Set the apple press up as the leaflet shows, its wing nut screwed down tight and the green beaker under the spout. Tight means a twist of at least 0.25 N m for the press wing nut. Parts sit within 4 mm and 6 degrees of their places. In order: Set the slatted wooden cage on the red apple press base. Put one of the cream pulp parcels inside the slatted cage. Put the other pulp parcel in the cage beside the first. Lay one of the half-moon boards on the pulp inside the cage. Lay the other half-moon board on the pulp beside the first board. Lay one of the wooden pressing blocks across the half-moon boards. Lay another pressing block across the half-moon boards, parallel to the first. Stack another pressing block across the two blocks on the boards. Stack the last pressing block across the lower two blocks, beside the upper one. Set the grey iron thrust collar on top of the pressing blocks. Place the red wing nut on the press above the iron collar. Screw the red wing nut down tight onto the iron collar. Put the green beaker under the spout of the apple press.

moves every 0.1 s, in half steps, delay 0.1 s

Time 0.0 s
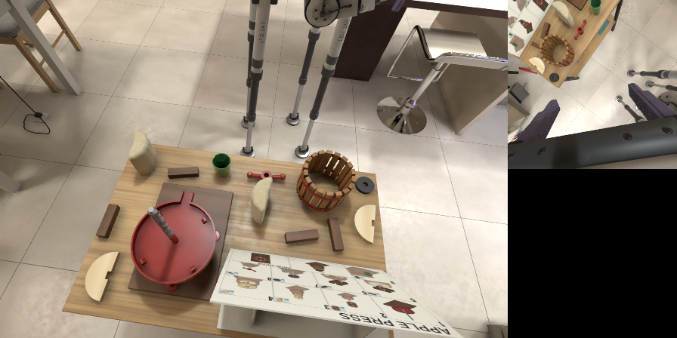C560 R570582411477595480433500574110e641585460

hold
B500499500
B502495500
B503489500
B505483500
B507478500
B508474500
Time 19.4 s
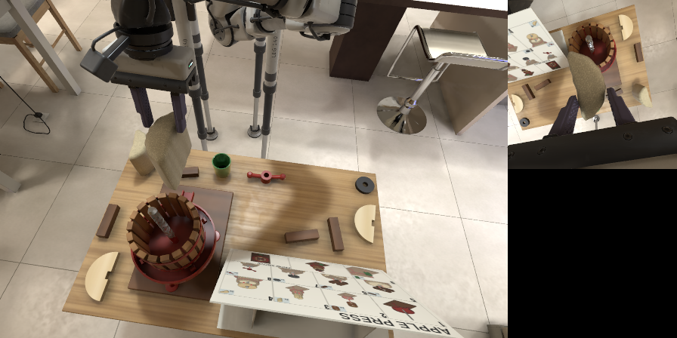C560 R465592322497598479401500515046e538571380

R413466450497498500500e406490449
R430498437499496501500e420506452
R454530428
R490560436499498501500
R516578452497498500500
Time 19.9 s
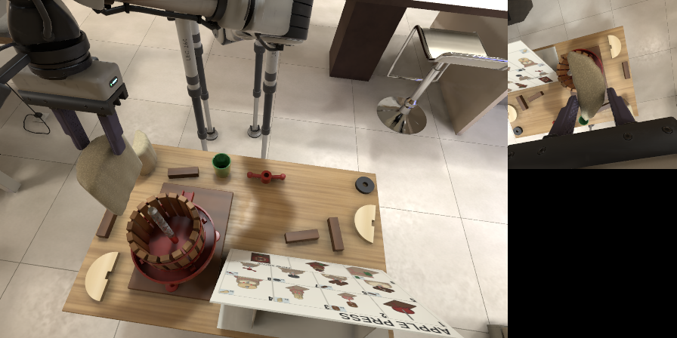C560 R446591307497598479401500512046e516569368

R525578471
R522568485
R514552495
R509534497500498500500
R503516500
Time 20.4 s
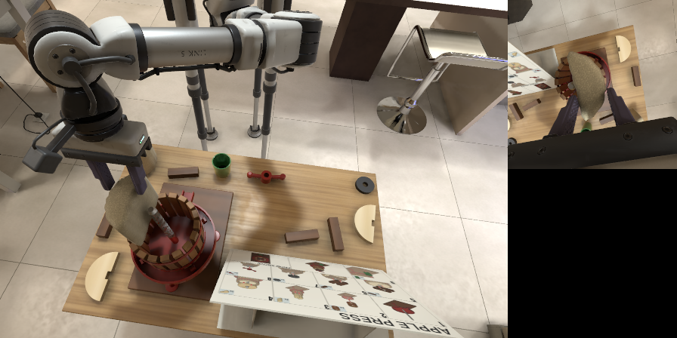C560 R451609301498598478401500511046e521578365

R501504501500500500500
hold
hold
R504510502
R507524502
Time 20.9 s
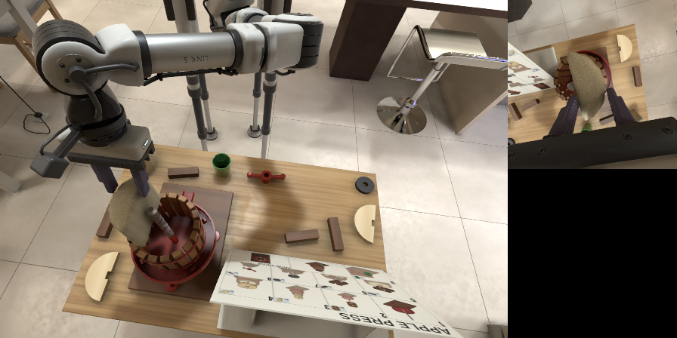C560 R451611301498598478401500510046e522579365

R507540502
R503550500
R500554500
R499556501
R501552501
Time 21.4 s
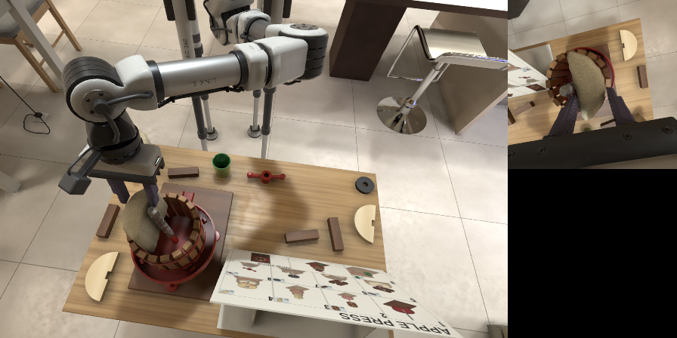C560 R452624301498598478401500510046e526584364

R501548501
R500540500
R500532500
R501522501
R501512501
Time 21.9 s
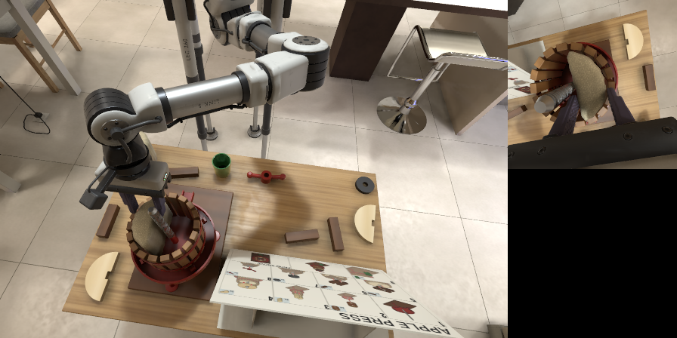C560 R452636301498598478401500510046e528590363

R500506500
R500504500499500501518
hold
hold
R499496501
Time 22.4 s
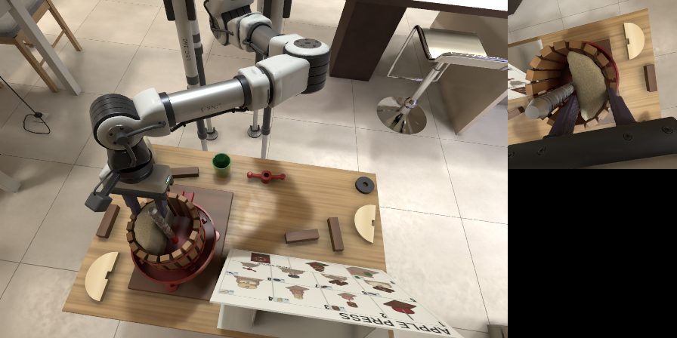C560 R453638301498597478401500510046e529592363

hold
hold
hold
hold
hold
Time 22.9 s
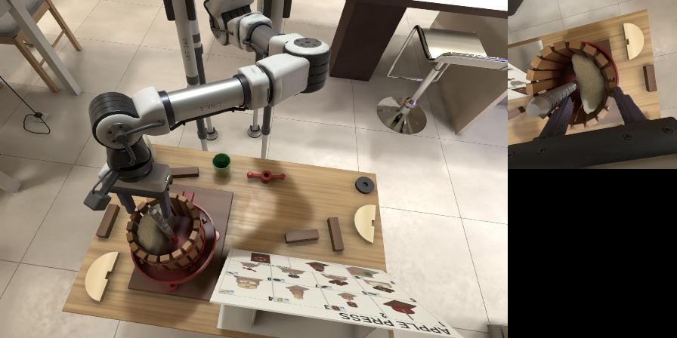C560 R452638301498597477401500510064e529591363

R500500500
hold
R499496501
R497480508
R492466518
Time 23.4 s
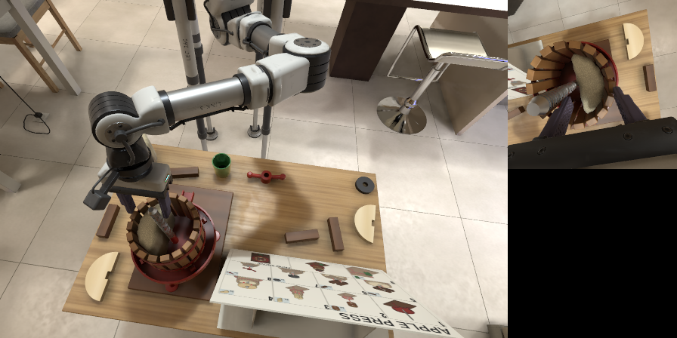C560 R452637301498597478401500510064e529591363

R481474547500498500500e500486506
R468492577501496499510e503490506
R463510592501496499500
R461524596500496500500
R461532596501496501500
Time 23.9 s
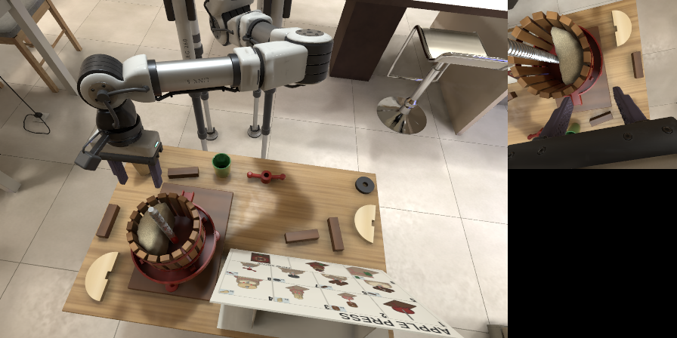C560 R445634319499597477400501508071e529587365

R461534596503494500500
R461536596503494500500
R461536593500496500500
R463538592500496500500
R463540592503494500500
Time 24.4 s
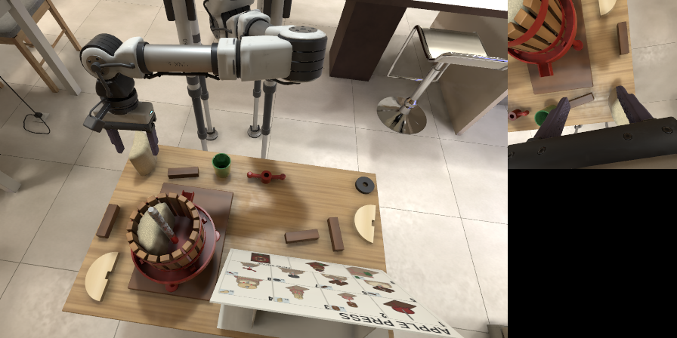C560 R435643344500597477400501503074e526585364

R464540588e457510477
R469536581501496501500e457538469
R474534568e459540470
R478530553e458520482
R483524538e468506489
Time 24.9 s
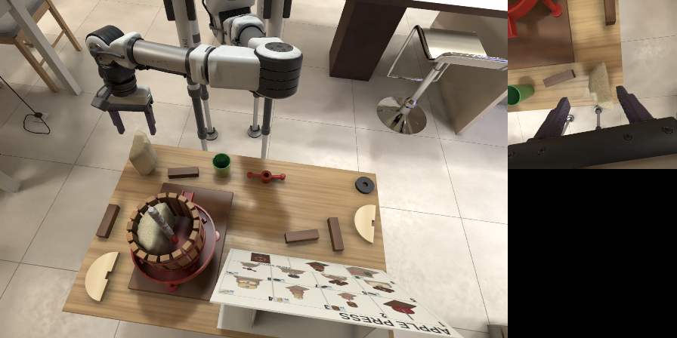C560 R426653365500597477400500499074e514590358

R491516525e480506494
R495510513
hold
R500500500500498500500
hold
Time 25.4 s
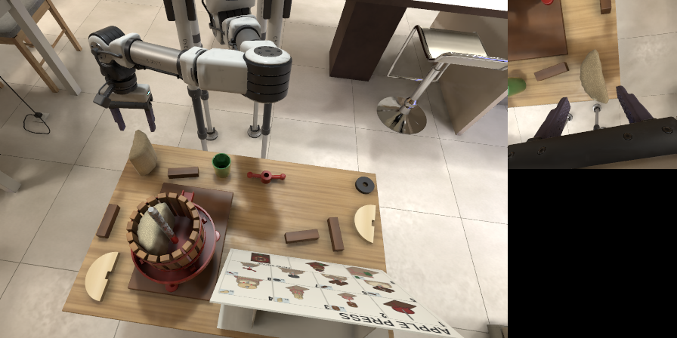C560 R424657370500597477400500499074e510591356

hold
R496518496
R495536494501498501500
R496544496
R497540497
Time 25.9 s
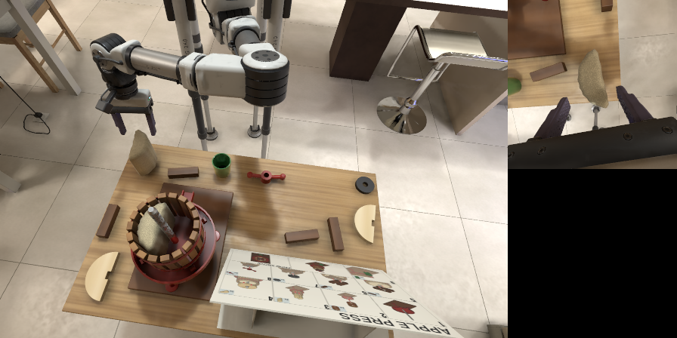C560 R423662369500598478400500497074e509593355

R499532499
R500524500
R500514500
hold
hold
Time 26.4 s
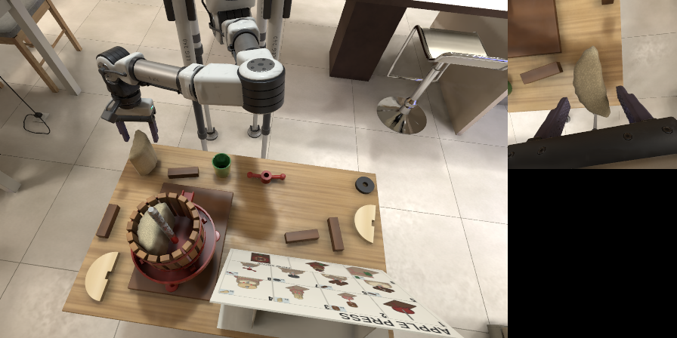C560 R423668369500598478400500498074e508597354

R500498500500500500460
R500498500500500500460
R500500500500500500460
hold
R500500500500500500460
R500500500500500500460
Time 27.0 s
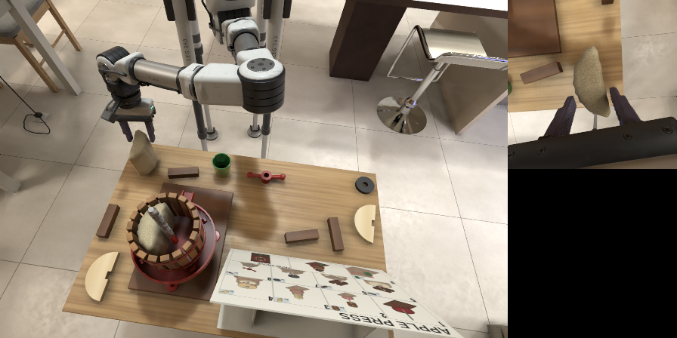C560 R423668369500598478400500498048e508597354

R500500500500500500490
R500500500500500500490
R500496500500500500490
R500476500
R501450499
R507424496
R515404489
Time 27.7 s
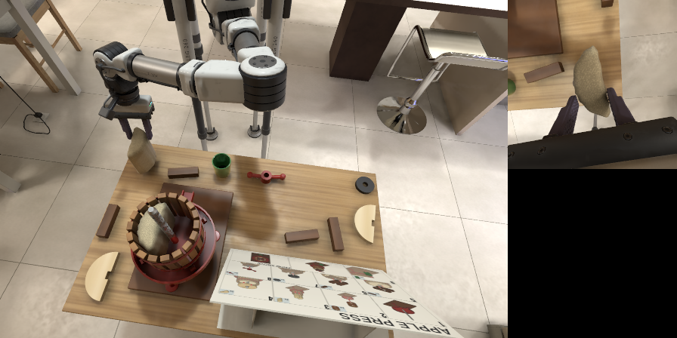C560 R423663369500598478400500498046e509594355

R523398481497502500500
R535402473e549472526
R545408466499504499500
R552414459
R560422453499504499500
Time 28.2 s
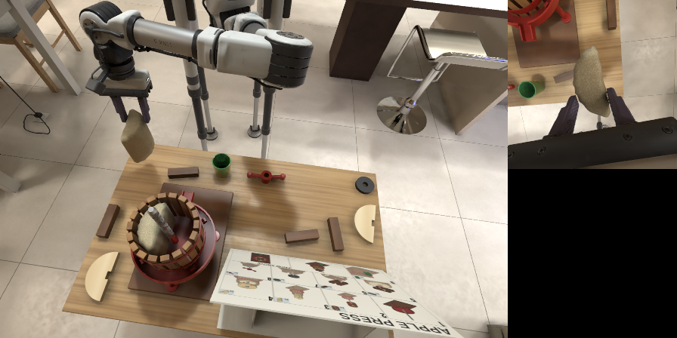C560 R431638363500598478400500500046e520586361

R564428448
R566434444499504501500
R567440440499504501500
R570446437499504499500e546512526
R570448435499504499500e537506525
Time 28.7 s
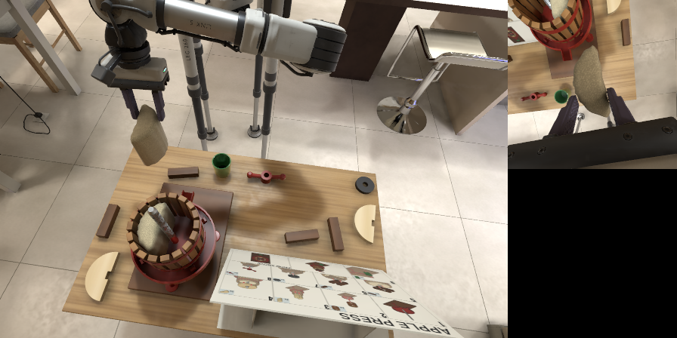C560 R448619349499598478400499503046e536585370

R569454430499504499500e537480540
R569456427497504500500e530478538
R565460423497504500500e520494522
R562466417
R557472411499502499500
